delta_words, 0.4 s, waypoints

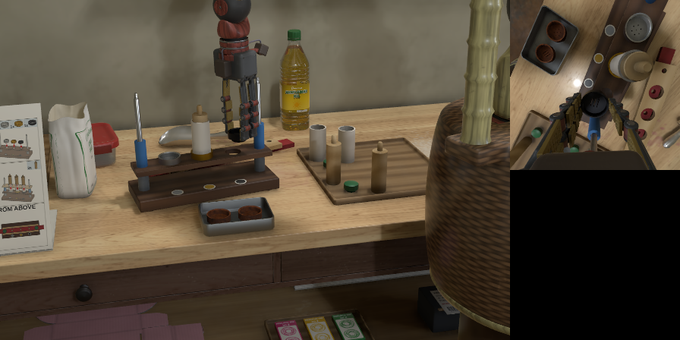R -53 589 1660, 2 100 -1, -71 2 70, 49. Camera 742, -1 39 92, 100 3 0

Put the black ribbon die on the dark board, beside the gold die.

R left 16 down 21 away 17 tipleft 1 close 10
